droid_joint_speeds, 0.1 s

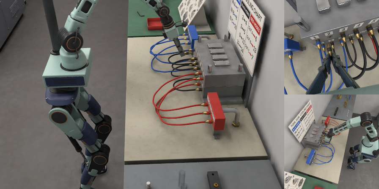R joints -29 31 -16 103 4 24 13, 613 133 133, 40 -1 -92, 0 -100 1, 9. Torso joints 387. Base. Camera 384 -1483 1095, 0 79 -61, 100 -2 -3

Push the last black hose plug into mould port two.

[0.00, -0.01, 0.00, 0.01, 0.00, 0.00, 0.00, 1.00, 0.000, 0.000, 0.000, 0.00]
